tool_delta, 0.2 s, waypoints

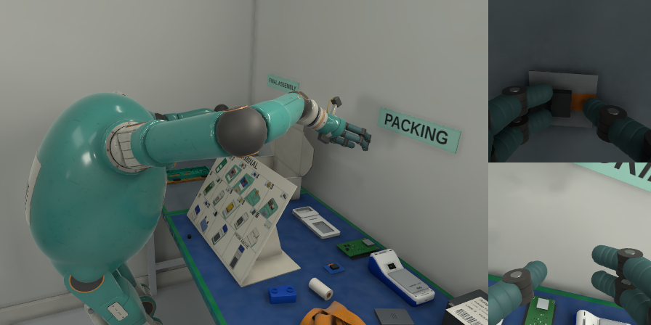R 326 315 1011, 82 49 29, 49 -34 -80, 35, tips 0 -27 146, 12 26 147, -12 25 147. L -86 638 1722, 1 100 4, -16 4 -99, 24, tips 0 19 146, 12 -22 147, -12 -22 147. Base. Camera 659, 1 35 94, 100 -4 0

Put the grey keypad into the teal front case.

R500500500500500500499t500500500i500500500m500500500 L500500502500500500485t500496498i500505499m500505499 B500500500
